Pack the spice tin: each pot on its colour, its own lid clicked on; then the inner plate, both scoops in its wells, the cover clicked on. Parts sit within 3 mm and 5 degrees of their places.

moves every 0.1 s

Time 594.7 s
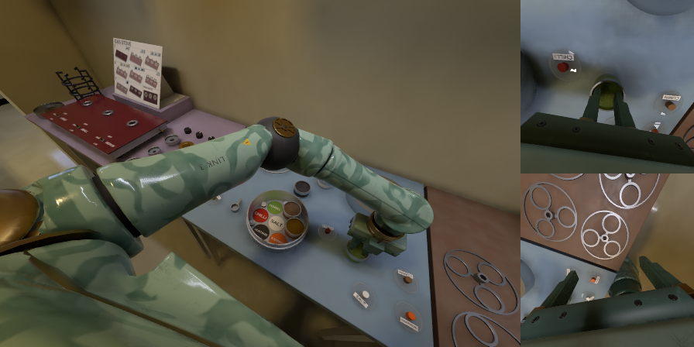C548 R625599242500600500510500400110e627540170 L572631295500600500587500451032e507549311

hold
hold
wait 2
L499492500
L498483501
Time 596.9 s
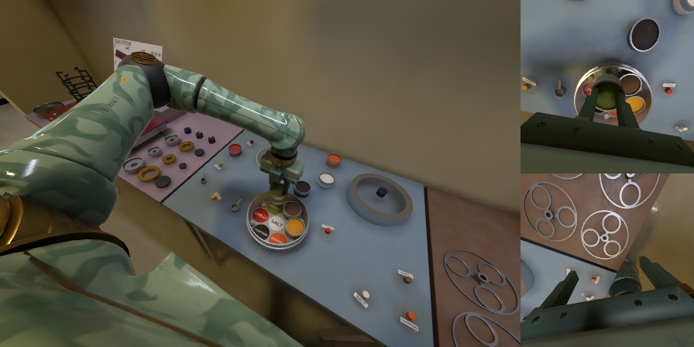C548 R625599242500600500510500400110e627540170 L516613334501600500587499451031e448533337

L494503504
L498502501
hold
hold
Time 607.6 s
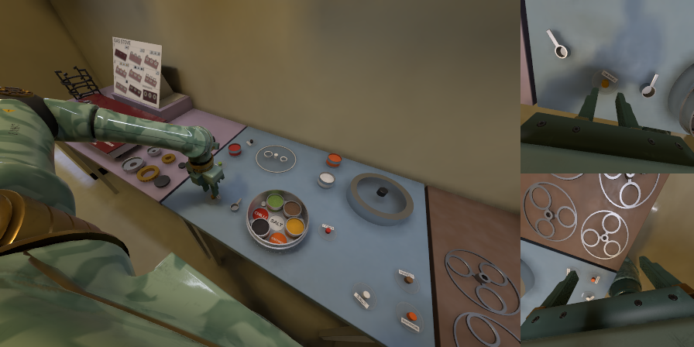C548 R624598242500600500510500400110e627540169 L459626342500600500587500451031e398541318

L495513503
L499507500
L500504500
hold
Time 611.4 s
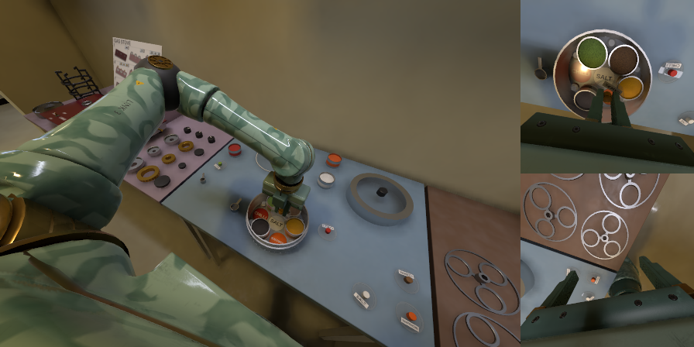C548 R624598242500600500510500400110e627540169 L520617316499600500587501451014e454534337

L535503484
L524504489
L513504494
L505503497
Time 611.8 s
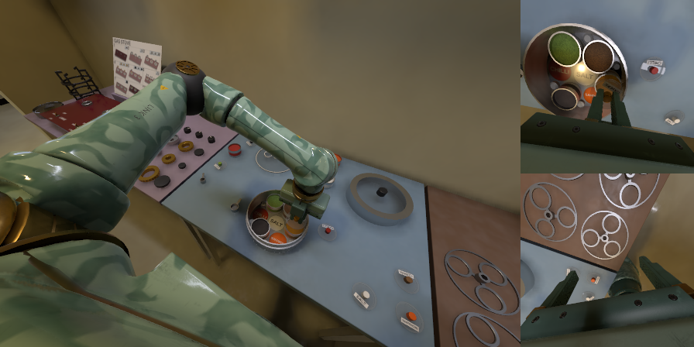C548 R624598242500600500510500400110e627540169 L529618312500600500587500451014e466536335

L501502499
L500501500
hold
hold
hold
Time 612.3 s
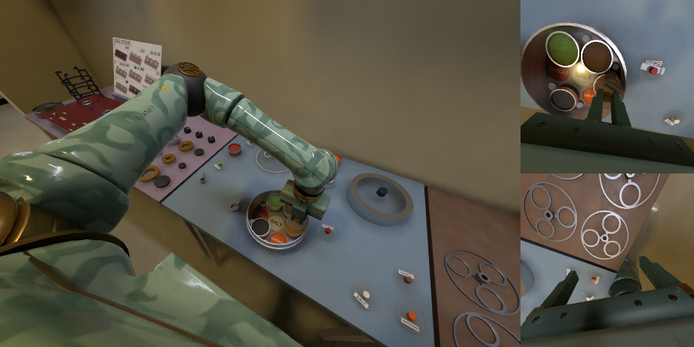C548 R624598242500600500510500400110e627540169 L529619312500600500587500451014e466536335

L500508500
L500516500
L500517499
L500513499
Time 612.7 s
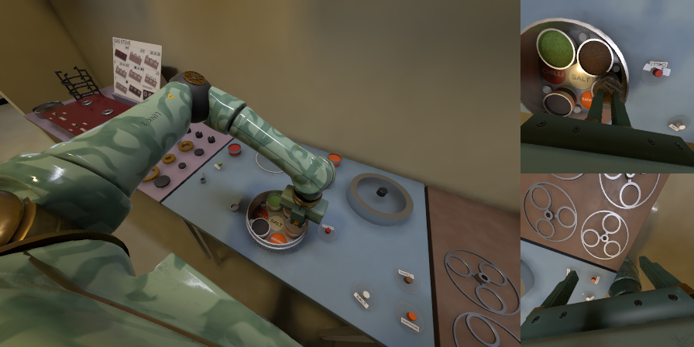C548 R624598242500600500510500400110e627540169 L529625312500600500587500451014e467540335

L499510500
L499510500
L499509500
L499511500
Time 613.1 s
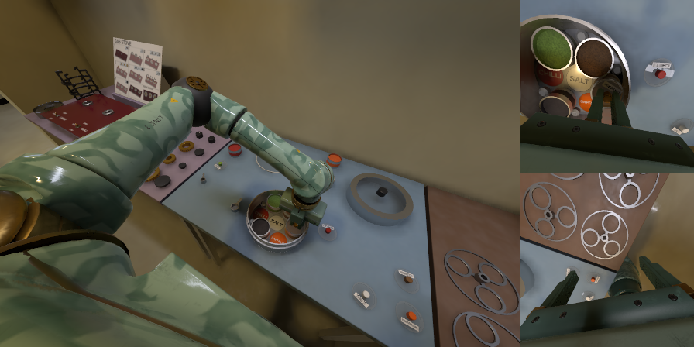C547 R625598242500600500510500400110e627540170 L529627312500600500587500451014e468542336

L499512500
L499510500
L499505500
L500499500
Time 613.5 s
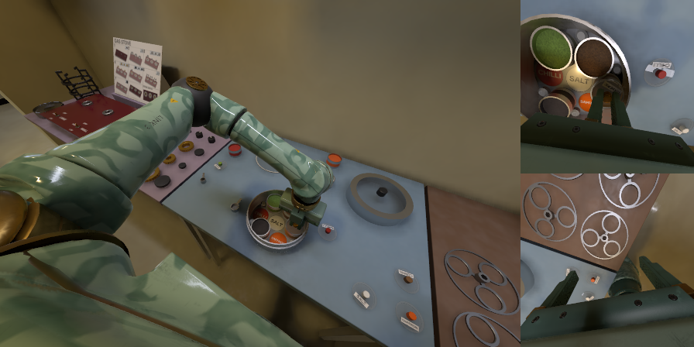C548 R624598242500600500510500400110e627540169 L529627312500600500587500451014e467542335

L501494500
L501490500
L500491499
hold
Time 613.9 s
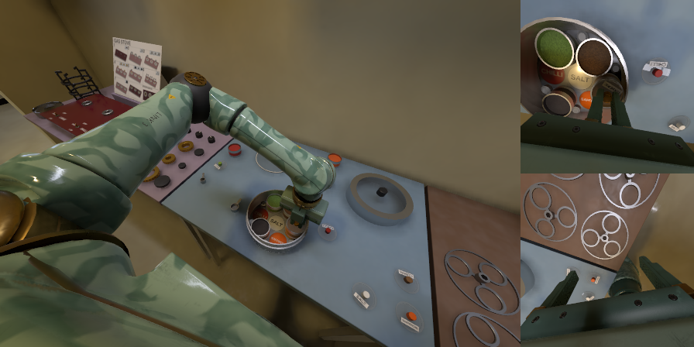C548 R624598242500600500510500400110e627540169 L529624312500600500587500451014e467540335

hold
L500499500
hold
L500499500
hold
L500503500
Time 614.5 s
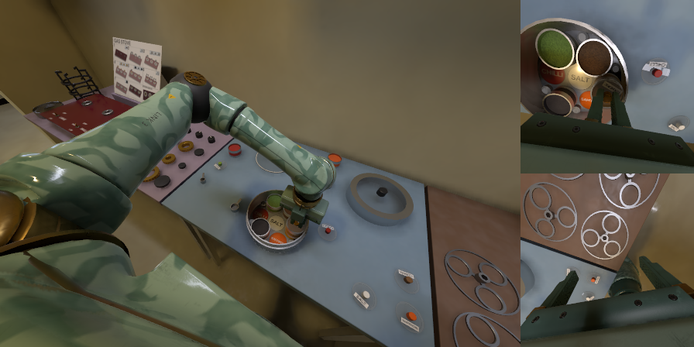C548 R624598242500600500510500400110e627540169 L530624312500600500587500451014e467540335

L499508500
L498508500
L499505499500500500510
hold
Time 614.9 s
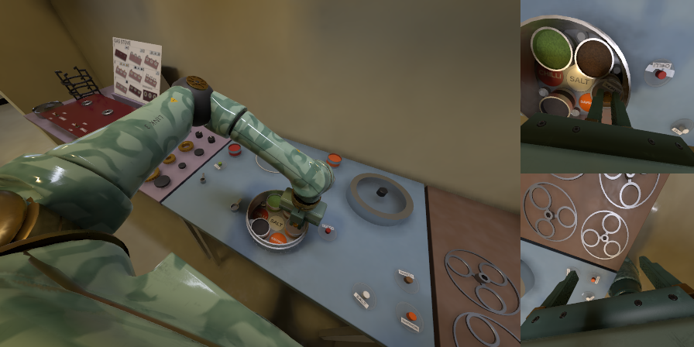C548 R624598242500600500510500400110e627540169 L529627312500600500587500451014e468542335

hold
hold
hold
hold
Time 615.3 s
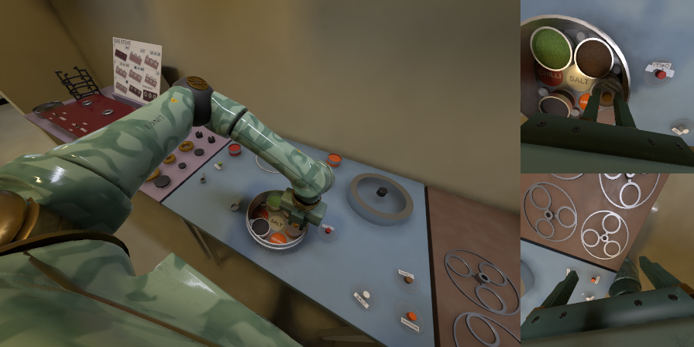C548 R624598242500600500510500400110e627540169 L529627312500600500587500451024e468542335

L500490500
L498480501500500500508
L489477511
L478481523
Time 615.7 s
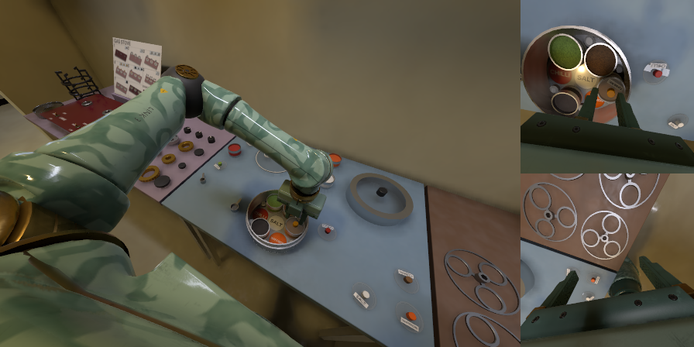C548 R624598242500600500510500400110e626540170 L526620315500600500587500451032e464537336

L469489532
L464497537
L462500539
L462500539
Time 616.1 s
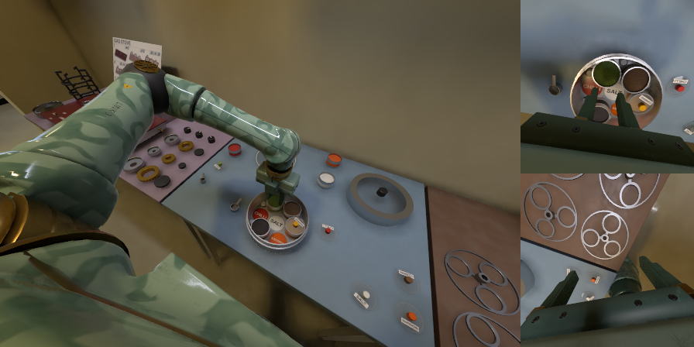C548 R624598242500600500510500400110e627540169 L514618328500600500587500451032e446536337

L463500538
L463500539
L463500539
L463500539
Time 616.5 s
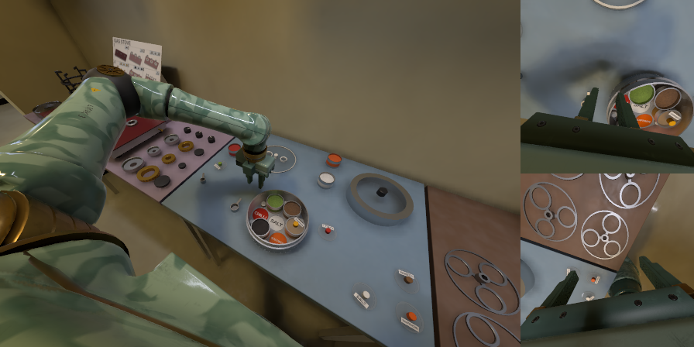C548 R624598242500600500510500400110e627540169 L496618347501600500587499451032e430538335

L463500538500500501500
L463500538
L463500538
L463500538
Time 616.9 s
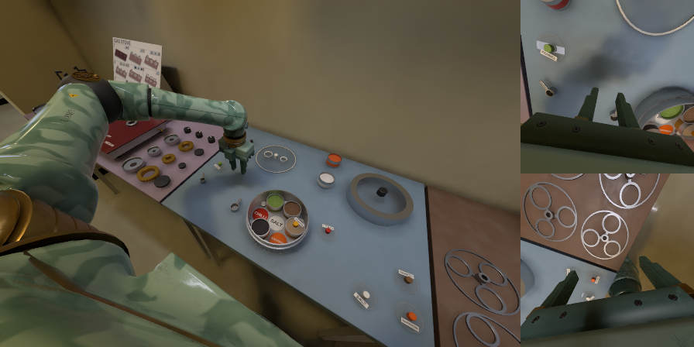C548 R624598242500600500510500400110e627540169 L481618364500600500587500451032e421539332

L463502538
L463505539
L464509538
L465512536
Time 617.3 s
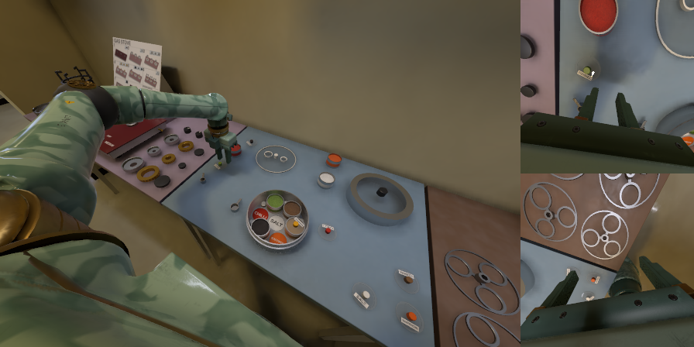C548 R624598242500600500510500400110e627540169 L465621380500600500587500451032e417542330

L472517529e507509503
L479521521
L489519512
L496514505
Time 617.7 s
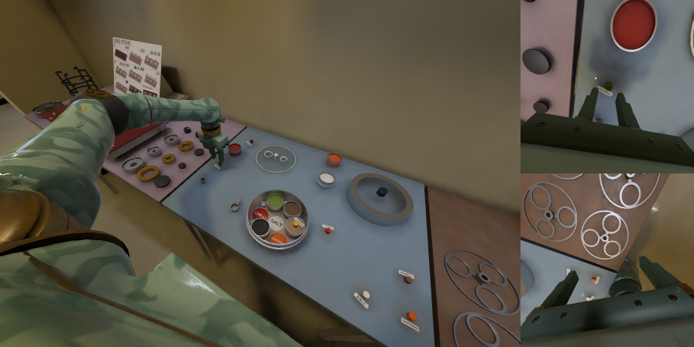C548 R624598242500600500510500400110e627540169 L458628388500600500587500451032e420547331

L500507501
L501503500500500500500
hold
L500501500
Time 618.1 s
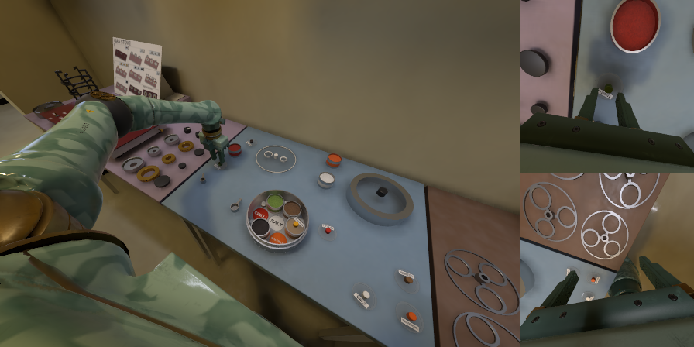C548 R624598242500600500510500400110e627540169 L458630388500600500587500451032e421548332

hold
hold
L502504501
L503508502
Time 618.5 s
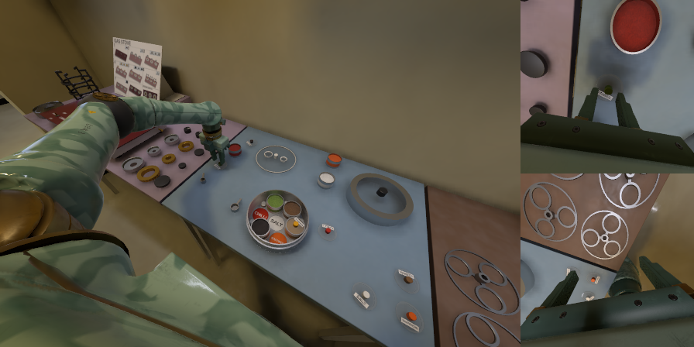C548 R624598242500600500510500400110e627540169 L458632389500600500587500451032e422549332

L502512502
L500513500
L500509500
L500504500
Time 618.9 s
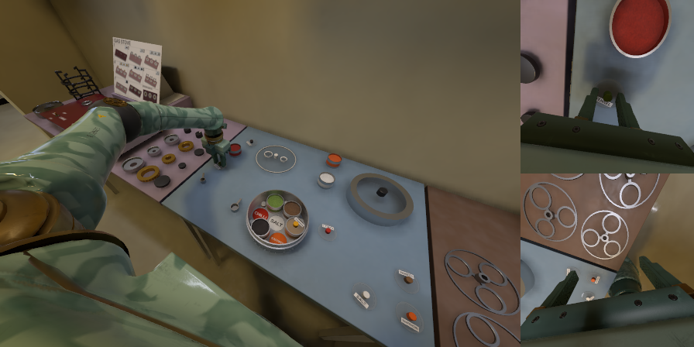C548 R624598242500600500510500400110e627540169 L458636389500600500587500451032e424551332

hold
L500500499
L500500499500500500468
hold
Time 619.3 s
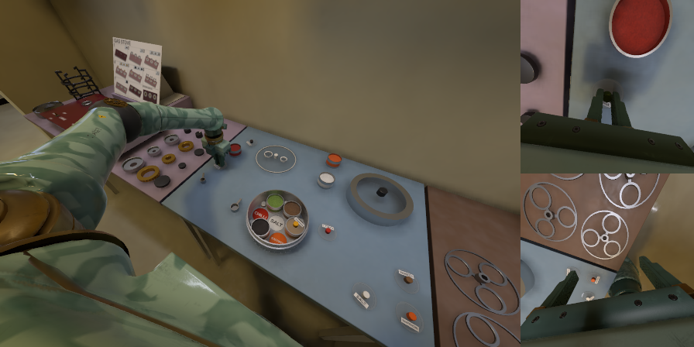C548 R624598242500600500510500400110e627540169 L458637389500600500587500451014e424552332

hold
hold
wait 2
L500492499
L502483498
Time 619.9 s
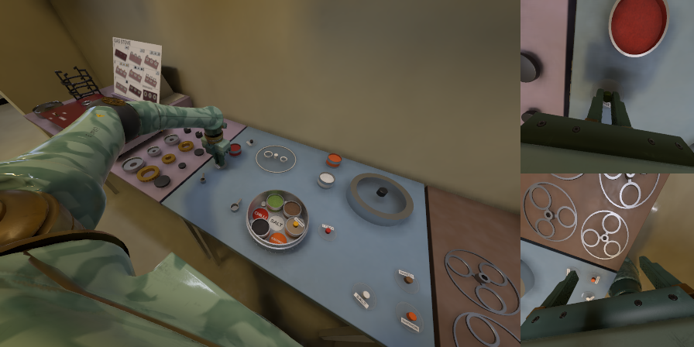C548 R624598242500600500510500400110e627540169 L459634389500600500587500451014e424551332

L506474494
L512469489
L520469481e491481498
L528472473e495480499
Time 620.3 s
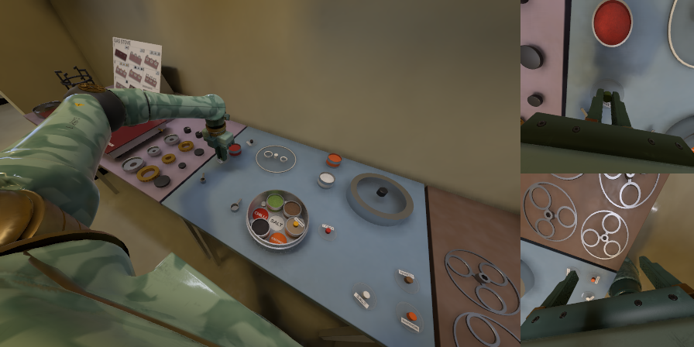C548 R624598242500600500510500400110e627540169 L465622383500600501587500451014e419544331

L533478467
L536485465
L537491464
L538495463500500500500
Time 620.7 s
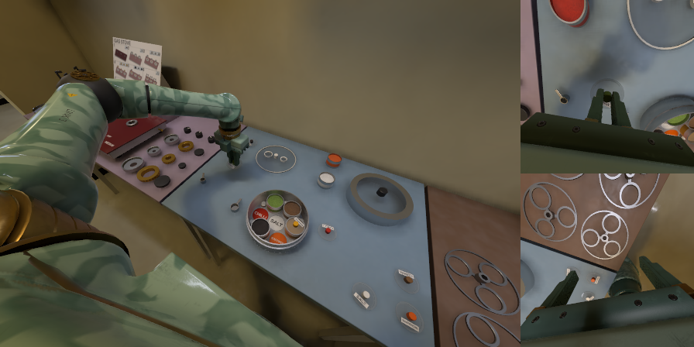C548 R624598242500600500510500400110e627540169 L478617370500600500587500451014e420539332

L538498463
L538500463
L538500463
L538500464e528495507
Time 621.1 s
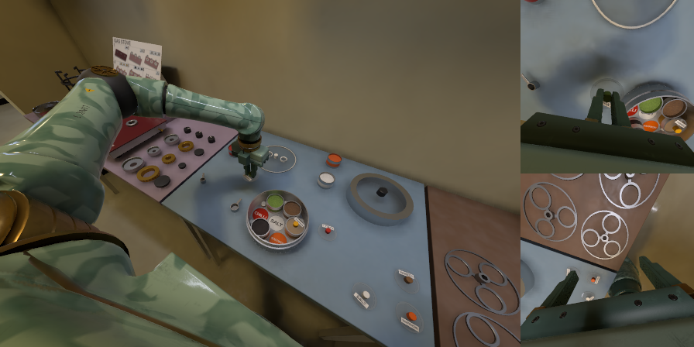C548 R624598242500600500510500400110e627540169 L496616352499600500587501451014e428538334

L538501463e529493506
L537501464
L533502467
L527503473500500499500
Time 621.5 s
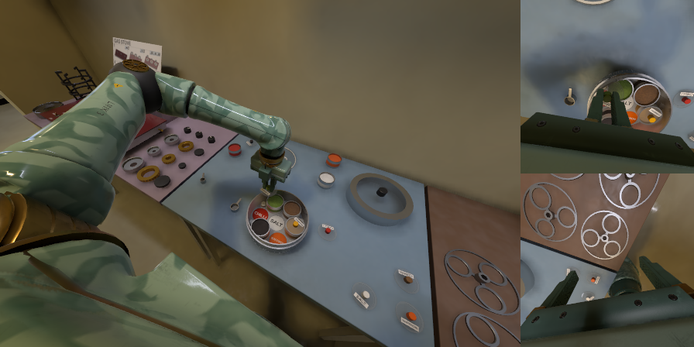C548 R624598242500600500510500400110e627540169 L510617338499600500587501451014e442536337

L519504481
L511504489
L504503495
L501502499
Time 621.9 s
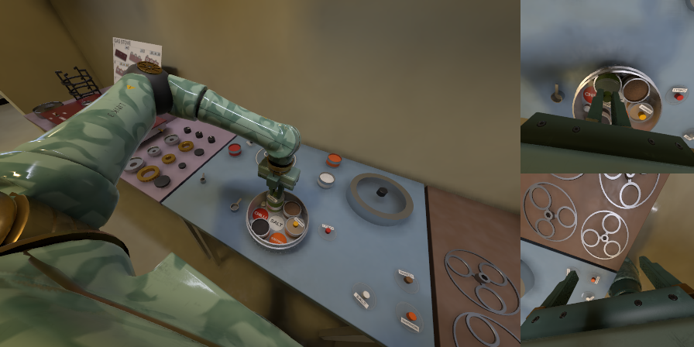C548 R624598242500600500510500400110e627540169 L515619334500600500587500452014e447537337

hold
hold
hold
L500502500
L501504501
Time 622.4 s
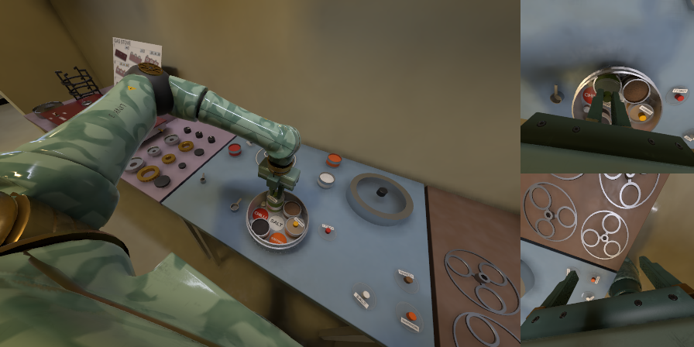C548 R624598242500600500510500400110e627540169 L515620334500600500587500451014e448537337

L501508501
L501511500
L500513500
L499512501
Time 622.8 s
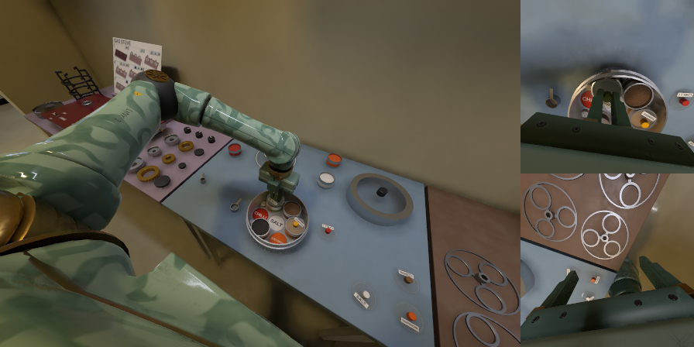C548 R624598242500600500510500400110e627540169 L515625335500600500587500452014e449540337

L499510501
L500509500
L500509500
L500512500
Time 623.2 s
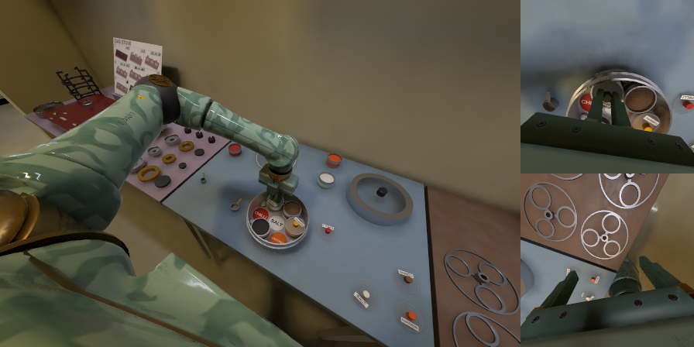C547 R625598242500600500510500400110e627540170 L516627335500600500587500451014e449542338

L500512500
hold
L499505500
L499499500
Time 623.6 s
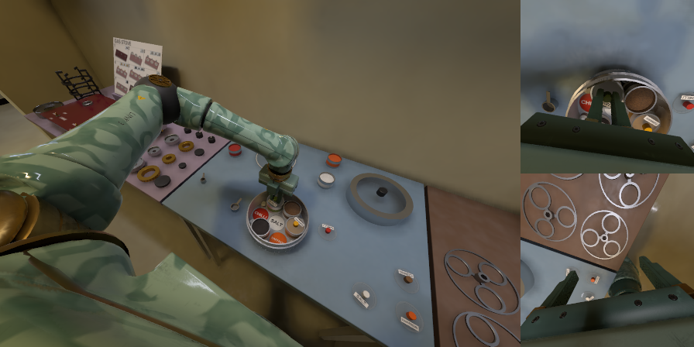C548 R624598242500600500510500400110e627540170 L515627335501600500587500451014e449542337

L500494499
L501490499
L501491499
hold
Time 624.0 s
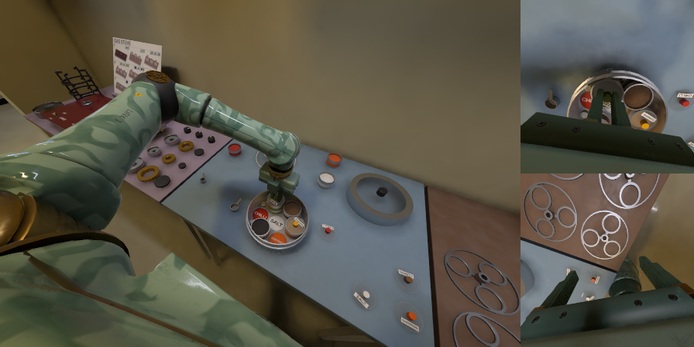C548 R624598242500600500510500400110e627540169 L516624335500600500587500451014e449540337

L500498500
hold
hold
hold
L500505500
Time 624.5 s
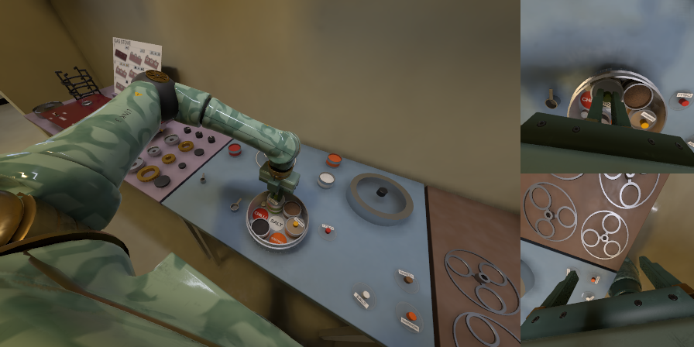C548 R624598242500600500510500400110e627540169 L516624335500600500587500451014e449540337

L499509499
L499508499
L500504500500500500510
L500501500
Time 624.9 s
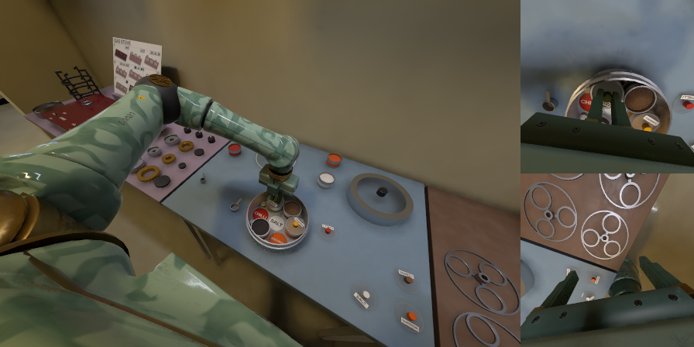C548 R624598242500600500510500400110e627540169 L516627335500600500587500451014e449542337

hold
hold
hold
hold
L500489500
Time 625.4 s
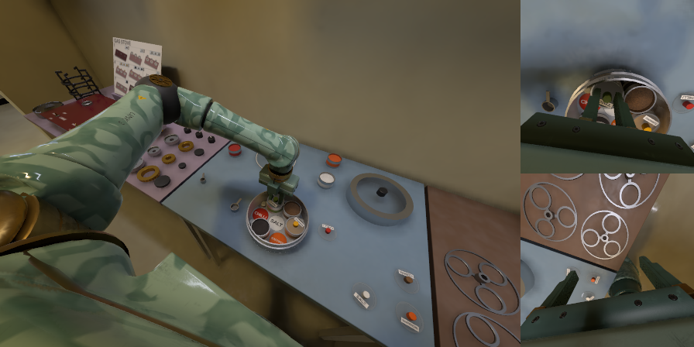C548 R624598242500600500510500400110e627540169 L516627335500600500587500451024e449542337

L500477500
L500470500
L500472499
L500482500
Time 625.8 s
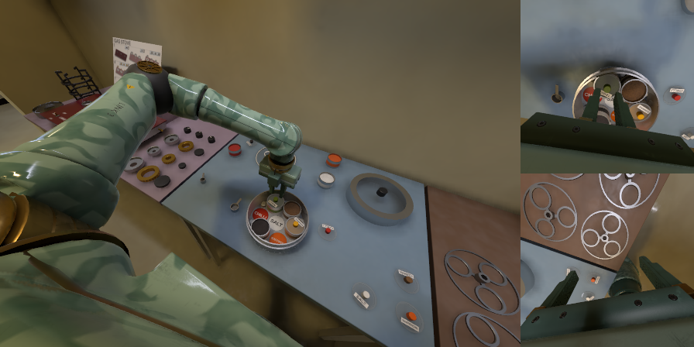C548 R624598242500600500510500400110e627540169 L516616335500600500587500451024e448536337

hold
hold
hold
B500500501
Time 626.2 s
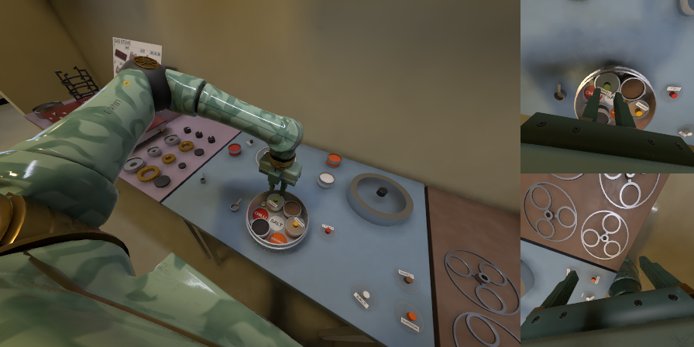C548 R624598242500600500510500400110e627540169 L516615335500600500587500451024e447535337

B501499507
B503498517
B504496530
B505494542
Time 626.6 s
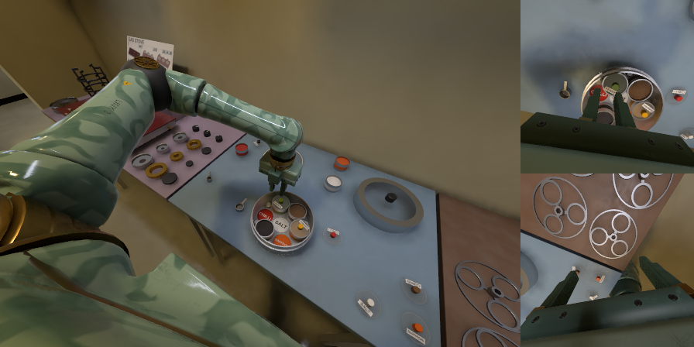C548 R624598242500600500510500400110e627540169 L516615335500600500587500451024e448535337

B507492553
B509491562
B510491570
B510490574
